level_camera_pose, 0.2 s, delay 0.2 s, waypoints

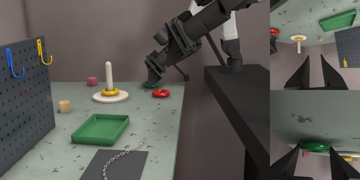R 50 353 1311, -74 66 8, -10 1 -100, 75. L 94 175 860, -70 53 48, -57 0 -82, 29. Camera 1168, -1 28 96, 100 5 0
R512588578426566508490501400075 L524544465430553548443500418029

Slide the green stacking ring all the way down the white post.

R512588578426567508490500400059 L523544465430553548443500418029
